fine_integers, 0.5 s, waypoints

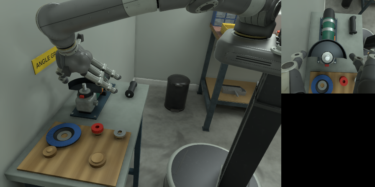R 553 471 139, 16 -43 -89, -94 -35 0, 141, tips 0 -83 176, 30 124 157, 0 81 178, -30 123 158. Camera 53 947 512, 40 -74 -53, -87 -50 4
55266,47143,13937,23185,-16024,5538,14051,0,-8288,17588,3034,12428,15743,0,8093,17797,-3034,12345,15789

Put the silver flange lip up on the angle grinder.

55311,47134,16580,23165,-16011,5502,14125,0,-8298,17577,3034,12524,15637,0,8026,17796,-3034,12451,15684
